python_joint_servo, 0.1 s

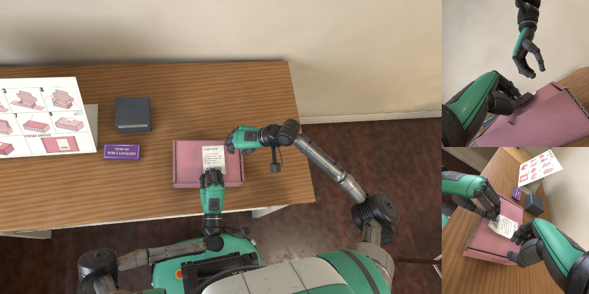R joints 45 46 -47 105 77 -67 -29, 465 -110 137, 0 0 -100, 34 94 0, 21, tips 15 29 124, 21 65 126, 4 65 125, -13 66 122, -28 67 109. L joints 37 29 -96 108 -67 -82 104, 407 -27 103, 84 -14 -53, -52 8 -85, 0, tips 15 -41 124, 21 -52 125, 4 -51 124, -13 -48 121, -27 -50 109. Torso joints 301. Base. Camera 187 126 1105, 29 -18 -94, -18 -98 13
right.servo_j([0.783, 0.811, -0.828, 1.824, 1.348, -1.165, -0.508])
right.gripper.move(0.021)
right.move_thumb(0.015, 0.029, 0.124)
right.move_index(0.021, 0.065, 0.126)
right.move_middle(0.004, 0.065, 0.125)
right.move_ring(-0.013, 0.066, 0.122)
right.move_little(-0.028, 0.067, 0.109)
left.servo_j([0.638, 0.505, -1.684, 1.882, -1.174, -1.428, 1.813])
left.gripper.move(0.000)
left.move_thumb(0.015, -0.041, 0.124)
left.move_index(0.021, -0.052, 0.125)
left.move_middle(0.004, -0.051, 0.124)
left.move_ring(-0.013, -0.048, 0.121)
left.move_little(-0.027, -0.050, 0.109)
torso.move(0.301)
base.move(0.000, 0.000, 0.000)

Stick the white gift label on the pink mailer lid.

right.servo_j([0.820, 0.693, -0.881, 1.757, 1.278, -1.164, -0.492])
right.move_middle(0.004, 0.064, 0.125)
right.move_ring(-0.013, 0.067, 0.122)
right.move_little(-0.028, 0.068, 0.109)
left.servo_j([0.638, 0.504, -1.684, 1.881, -1.173, -1.427, 1.814])
left.move_thumb(0.014, -0.053, 0.120)
left.move_index(0.020, -0.044, 0.121)
left.move_middle(0.005, -0.046, 0.122)
left.move_ring(-0.012, -0.047, 0.120)
